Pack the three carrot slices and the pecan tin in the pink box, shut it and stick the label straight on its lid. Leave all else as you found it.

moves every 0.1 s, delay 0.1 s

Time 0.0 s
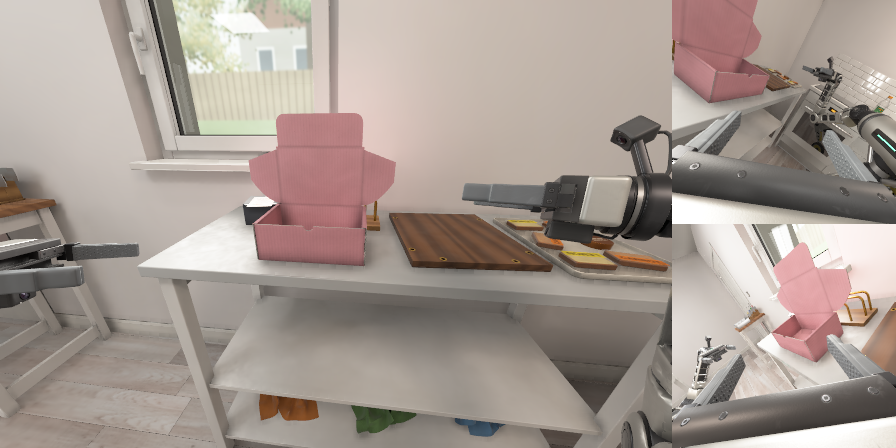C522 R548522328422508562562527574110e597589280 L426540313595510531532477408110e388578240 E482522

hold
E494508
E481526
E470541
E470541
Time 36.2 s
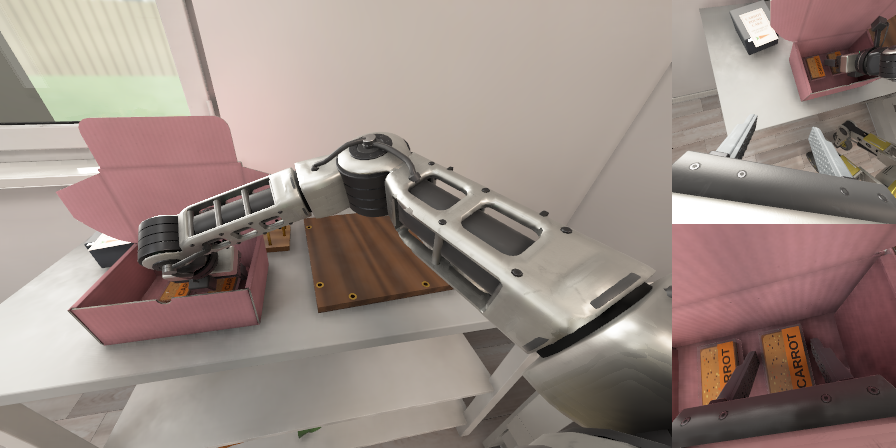C532 R438593339492584554599500515070e511526316 L375533282516587547595500468070e373537206 E474532

hold
R500496500
R500489499
R501478498
R503468497
R507460495
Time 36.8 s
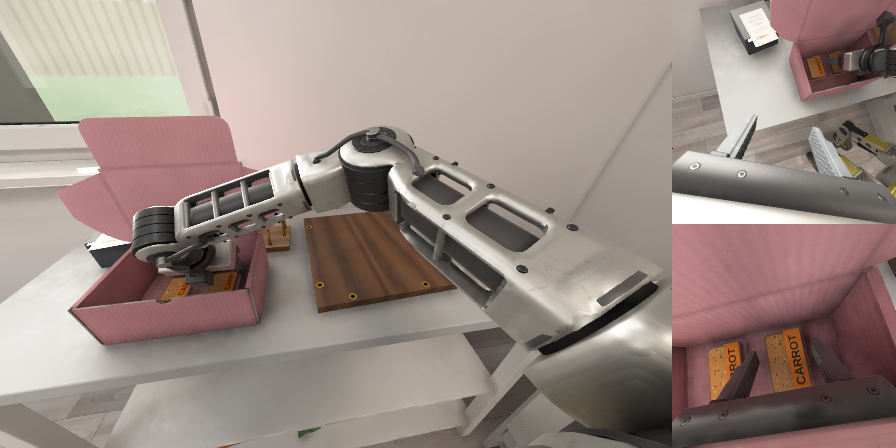C532 R439586338492584554599500515070e513521316 L375533282516587547595500468070e373537206 E474532

R511457494
R520463497501499499500
R530472501501498498500e529478504
R540482507501497498500
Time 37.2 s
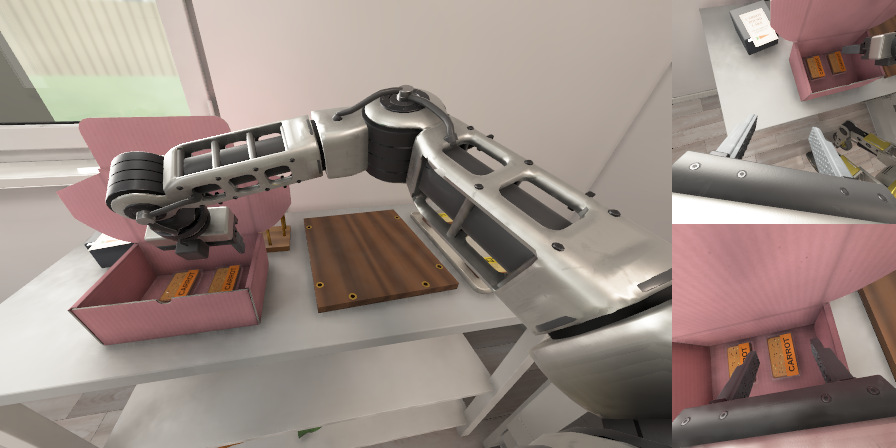C532 R448567337492583555599499517070e523511317 L375533282516587547595500468070e373537206 E474532

R547490511501497497500
R551496515500497497500
R551499518499497497500
R549500520499498497500
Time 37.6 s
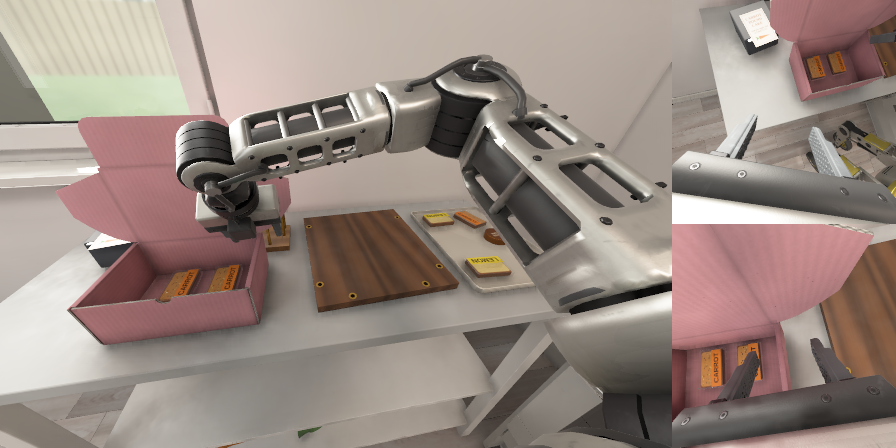C532 R470564343492583554597495522070e545509321 L375533282516587547595500468070e373537206 E474532

R548502522498498497500e547504500
R548504524498498497500e546505497
R547506525498498497500
R546507527497498497500
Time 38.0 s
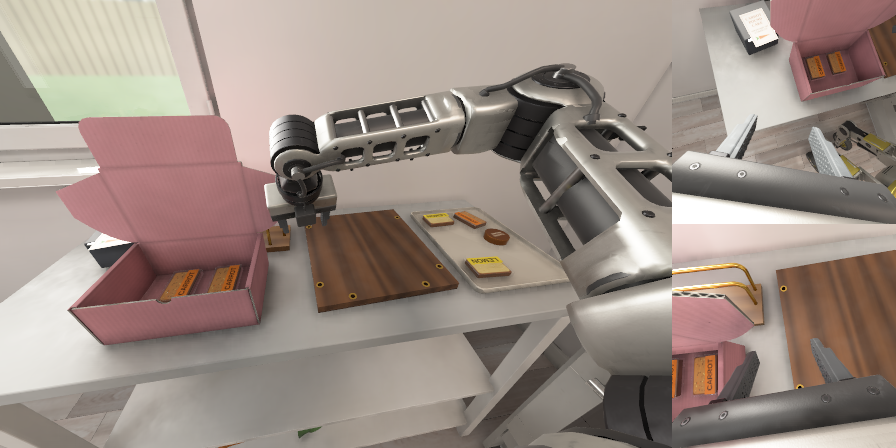C532 R491566353494585552596492525070e566512320 L375533282516587547595500468070e373537206 E474532

R545507528497499498500
R544507529497499498500
R544507529497498498500
R544507530498499498500e527511489
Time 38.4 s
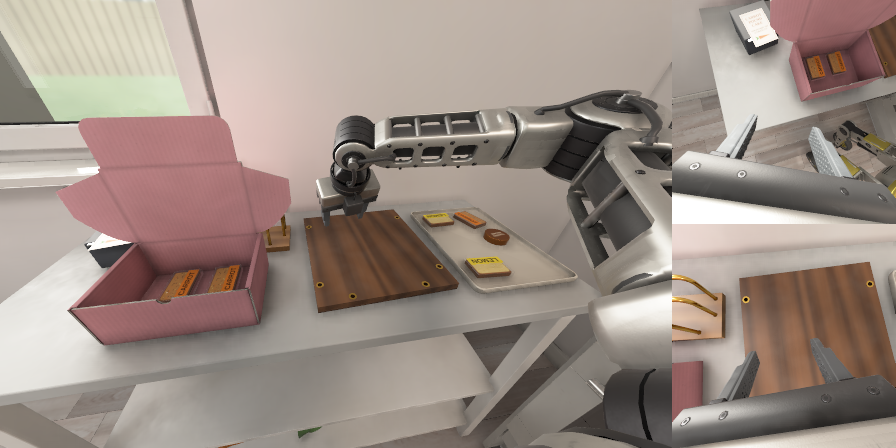C532 R508569364495588548596490528070e582518316 L375533282516587547595500468070e373537206 E474532

R544508530498499498500e522507489
R543507530497499499500
R543507530498499499500
R544508529498498499500
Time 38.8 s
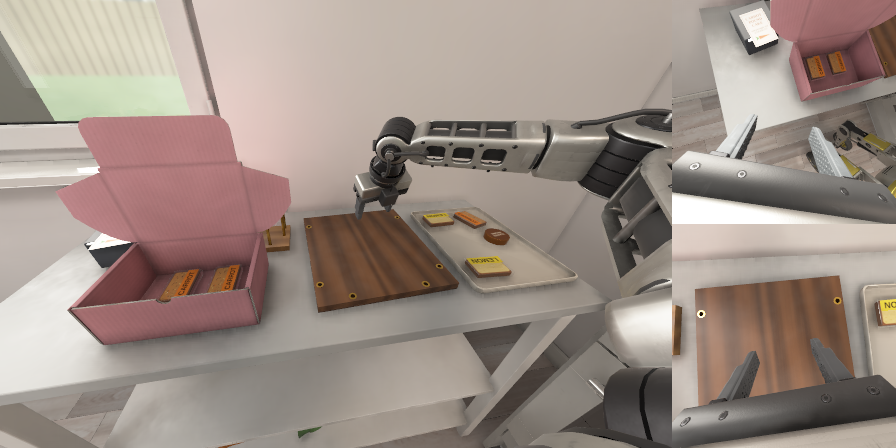C532 R530573379496590544595489530070e590522312 L375533282516587547595500468070e373537206 E474532

R544507529498498500500
R544507529498499500500
R544507529499499500500
R545507527500498500500
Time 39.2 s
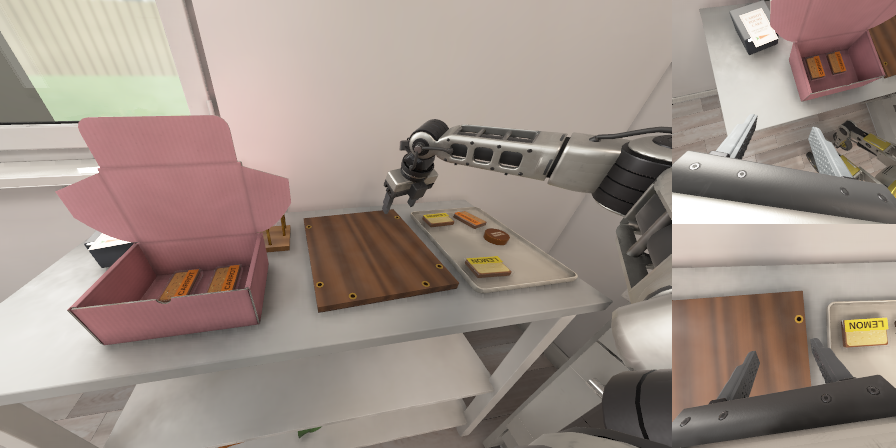C532 R548576390495591541594491532070e594526310 L375533282516587547595500468070e373537206 E474532

R546507526e501503500
R547506524501499501500
R547505522501498502500
R548506518502497503500
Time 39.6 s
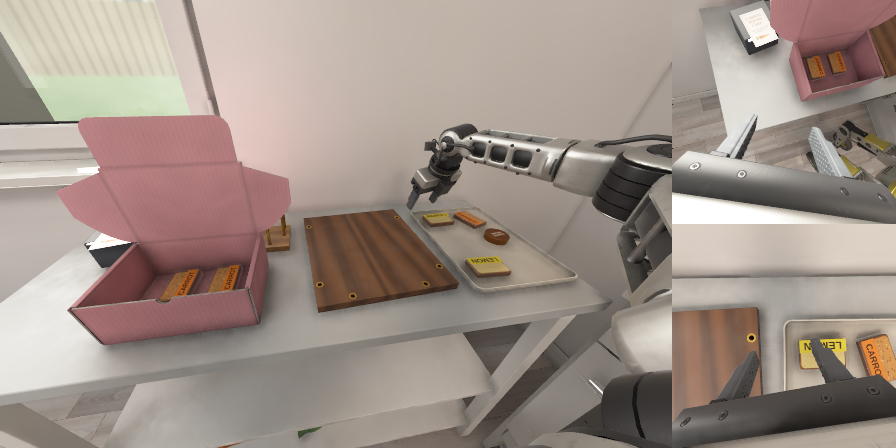C532 R569579401493591541593492535070e594529310 L375533282516587547595500468070e373537206 E474532

R549506514504497503500
R550505507506497505500
R548504499508497506500
R543504492510497507500
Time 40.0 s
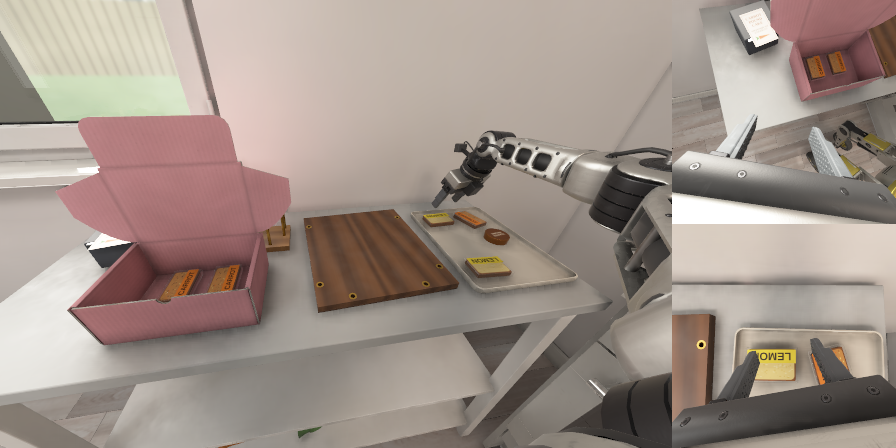C532 R593581405483586548592497539070e598533307 L375533282516587547595500468070e373537206 E474532

R536503487509497507500
R525502488507498505500
R515501492505498504500
R507500496
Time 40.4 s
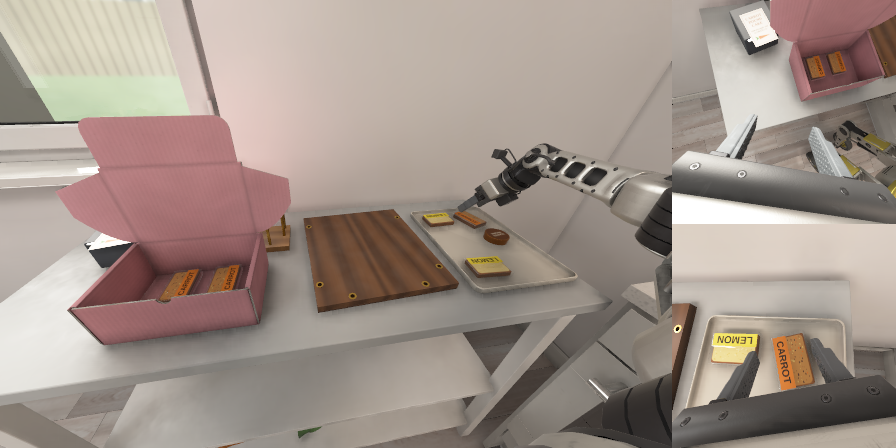C532 R604582401475579556591499542070e606536299 L375533282516587547595500468070e373537206 E474532

hold
hold
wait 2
R499503502
R498507504
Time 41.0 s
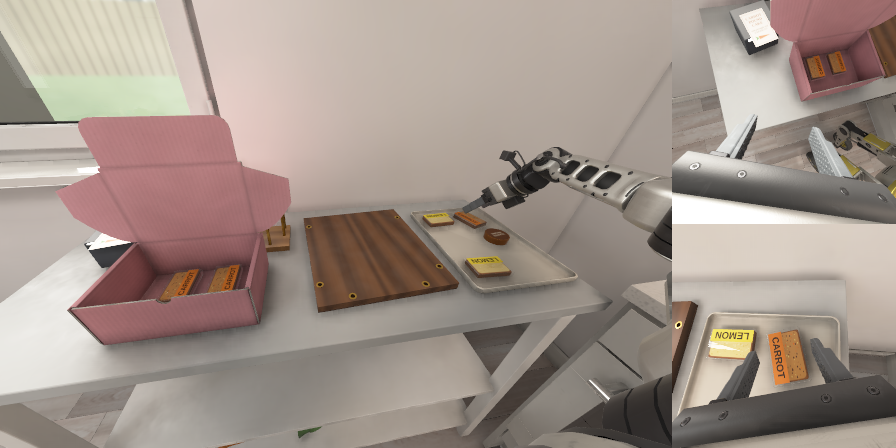C532 R605582400473578557591500542070e606536299 L375533282516587547595500468070e373537206 E474532

R497511506500501500500
R497514507
R498516505
R499516502500500500497
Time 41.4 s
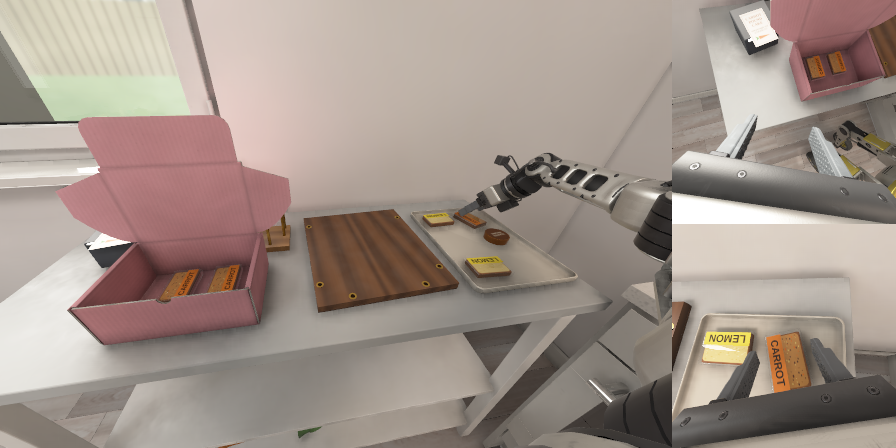C532 R604589403474578557591500542070e603538302 L375533282516587547595500468070e373537206 E474532

R500512500
R500508500500500500497
hold
hold
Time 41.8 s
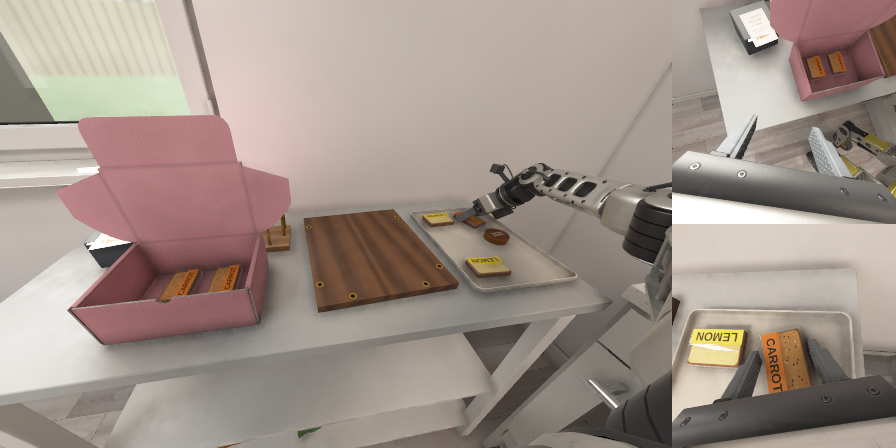C532 R604592403474578557591500542063e603539302 L375533282516587547595500468070e373537206 E474532

R499500500500500500497
hold
R500500500500500500497
hold
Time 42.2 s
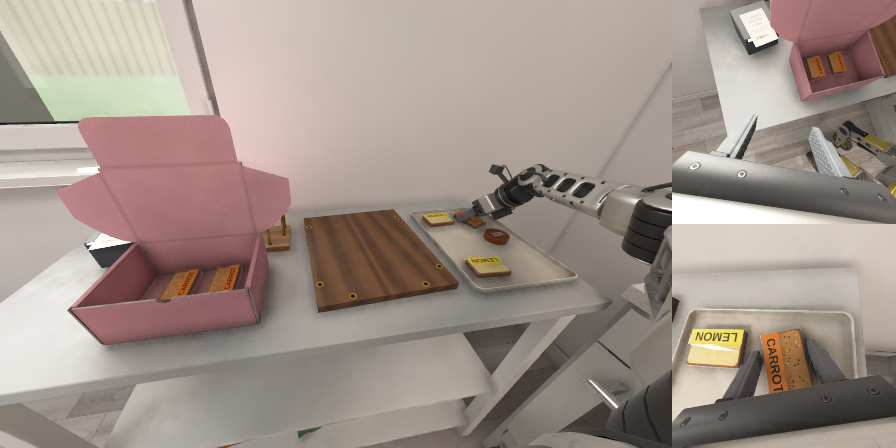C532 R604593403474578557591500542058e603539302 L375533282516587547595500468070e373537206 E474532

R500500500500500500497
hold
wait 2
R500495500
R499490500
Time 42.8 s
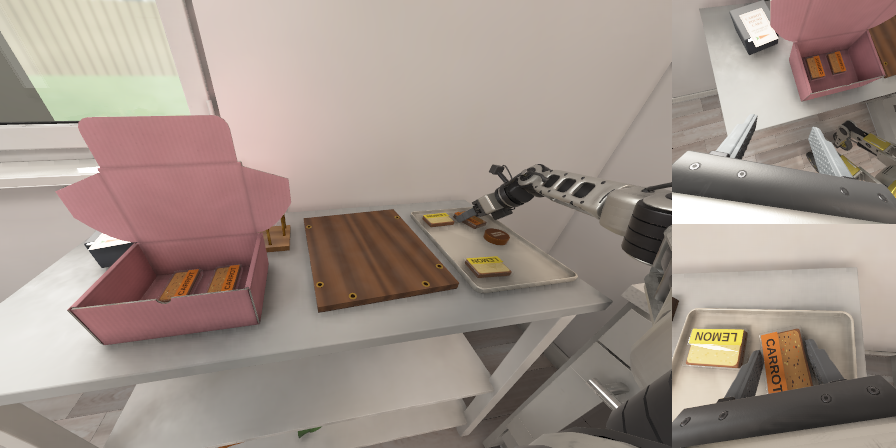C532 R604591403474578557591500542058e603538302 L375533282516587547595500468070e373537206 E474532

R493484501499500499500
R484481502497501499500
R470483505494501498500
R460487506493502496500e486486515
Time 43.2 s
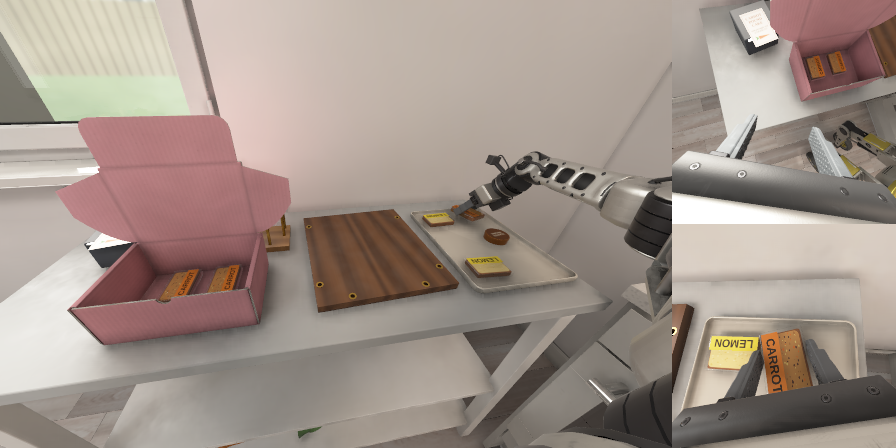C532 R597585404476581553591500541058e602536304 L375533282516587547595500468070e373537206 E474532

R453490504492502496500e485487514
R450491500492502496500e484489514
R448493494493502497500
R448492488494502498500
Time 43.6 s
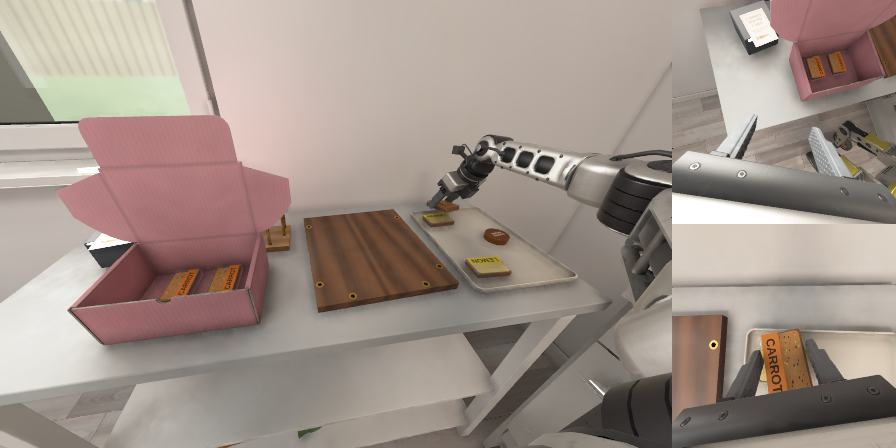C532 R575581404482588544592499538058e595530309 L375533282516587547595500468070e373537206 E474532

R451491483496503498500
R451491479497503498500
R453491475498502499500
R454490473498502500500
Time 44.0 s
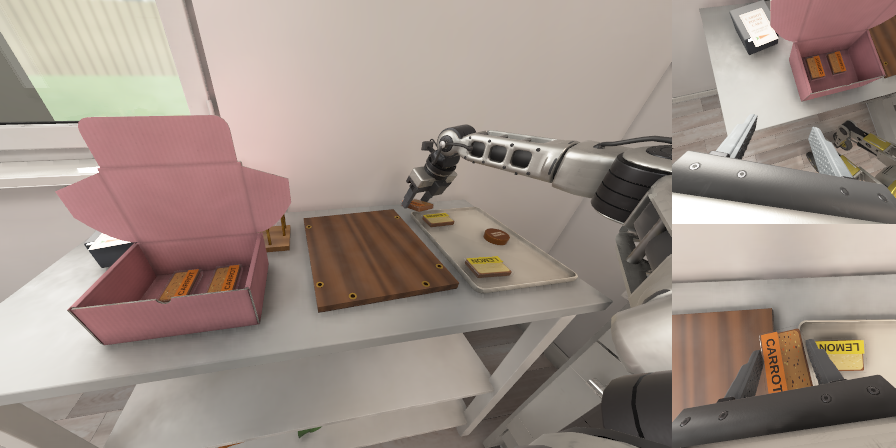C532 R550576394487591540594498534058e594527310 L375533282516587547595500468070e373537206 E474532

R456490470499502500500e497491501
R456490469500502500500e495490502
R457491468501502500500e494489502
R458491466501502500500
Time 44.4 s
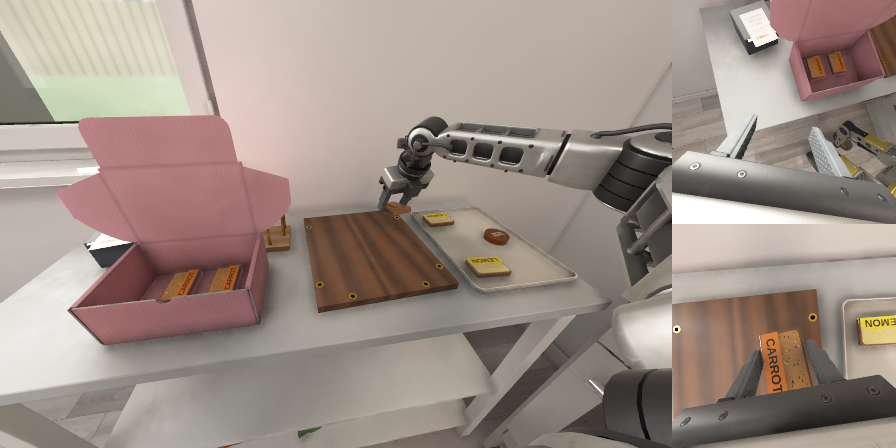C532 R531572380489590541595497531058e592523310 L375533282516587547595500468070e373537206 E474532

R458491466501502500500
R458491466502503501500
R458491466502503501500
R458492466502502501500
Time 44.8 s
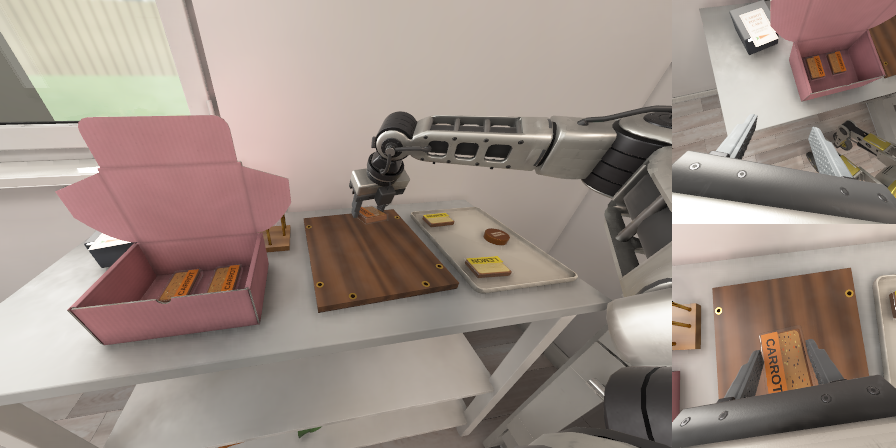C532 R514568367490589544596497528058e586518313 L375533282516587547595500468070e373537206 E474532

R458492467503502501500e473483509
R458493468503502501500e468481509
R456493468503502501500
R455494470503502501500
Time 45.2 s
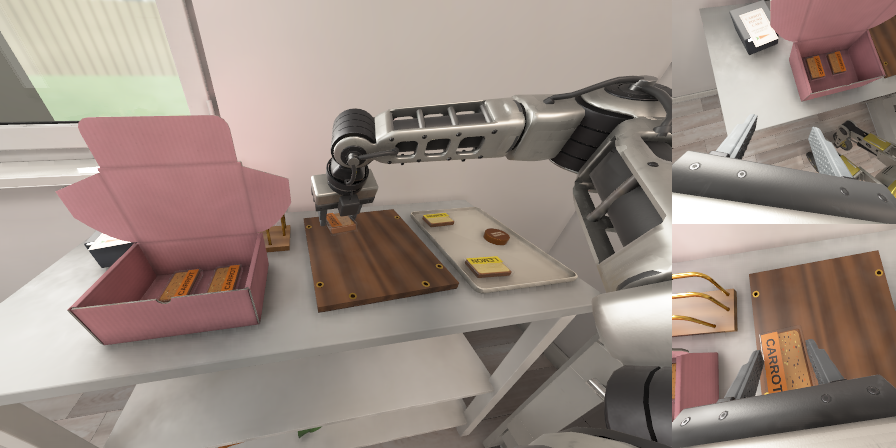C532 R493565351490586550597497524058e572511318 L375533282516587547595500468070e373537206 E474532

R454495472503502501500
R453495473503502502500e451486503
R452496475503502502500e447487499
R451497478503502501500
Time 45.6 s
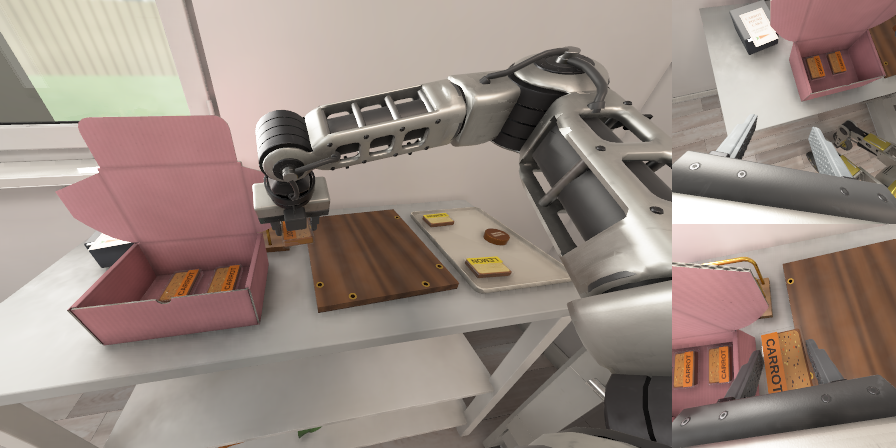C532 R474563340490584554598497521058e550505320 L375533282516587547595500468070e373537206 E474532

R449499481503502501500
R448500484503502502500
R448501487503501502500
R447502490503501501500
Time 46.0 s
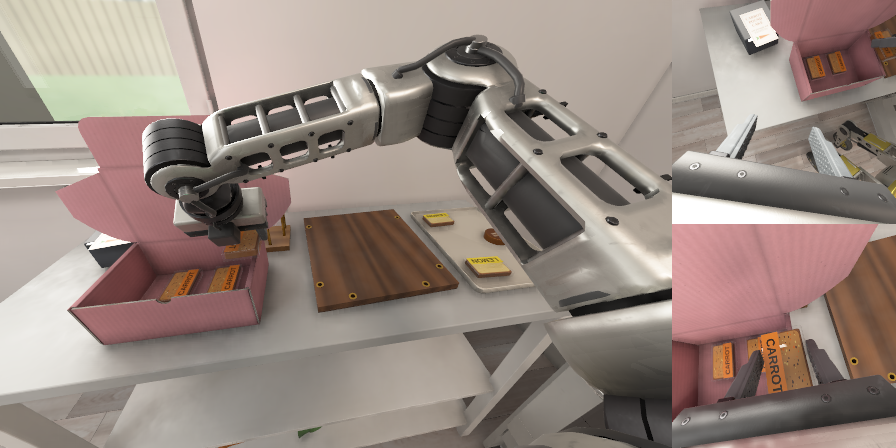C532 R448563333491581558598498518058e526505316 L375533282516587547595500468070e373537206 E474532

R446503494503502501500
R446505497502502502500
R450505499502501502500
R456504500
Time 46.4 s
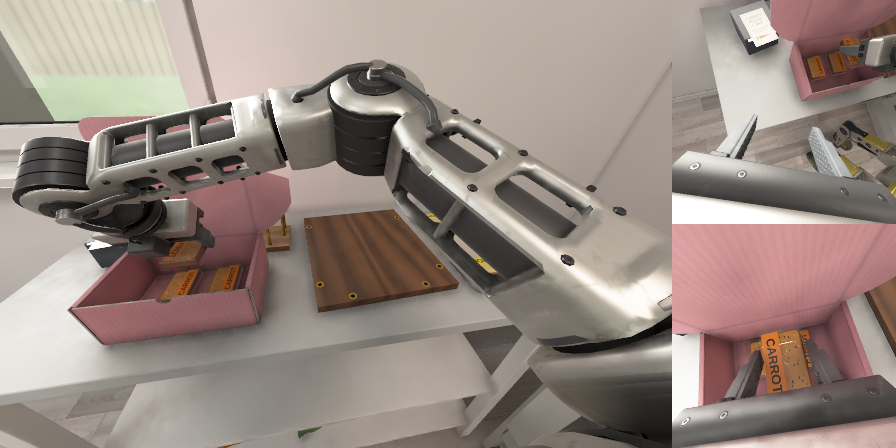C532 R425565331491579561599499515058e503512306 L375533282516587547595500468070e373537206 E474532

R467503500502500501500
R479502501
R491500501
R498499501
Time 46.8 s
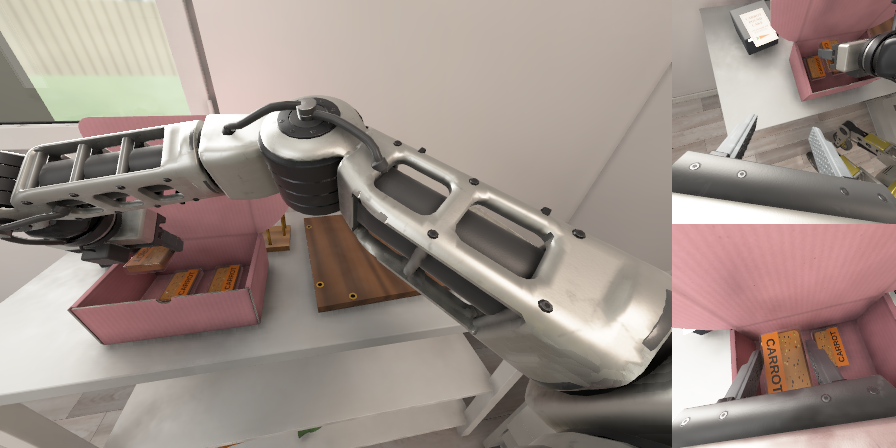C532 R417566331491578562599500515058e494516300 L375533282516587547595500468070e373537206 E474532

hold
hold
R500506502
R500514504
R500524506
